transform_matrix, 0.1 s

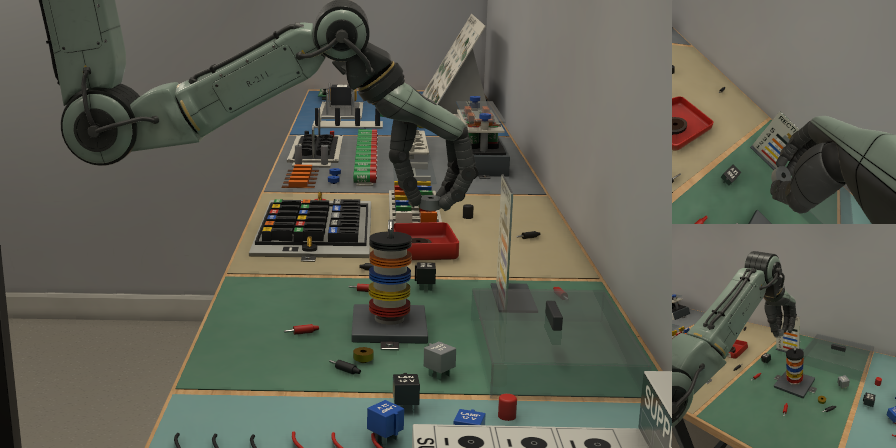R 563 -27 164, 1 0 -100, 100 2 1, 20, tips 20 38 148, 28 77 149, 5 78 150, -17 73 146. Camera 320 -1326 515, 8 95 -29, 100 -9 0
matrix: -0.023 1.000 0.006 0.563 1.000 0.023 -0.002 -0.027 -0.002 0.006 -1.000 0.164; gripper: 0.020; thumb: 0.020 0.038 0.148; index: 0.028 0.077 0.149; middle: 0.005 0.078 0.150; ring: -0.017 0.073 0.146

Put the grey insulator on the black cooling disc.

matrix: -0.089 0.996 0.002 0.543 0.996 0.089 0.000 -0.050 -0.001 0.002 -1.000 0.198; gripper: 0.005; thumb: 0.022 0.052 0.143; index: 0.027 0.068 0.147; middle: 0.006 0.071 0.147
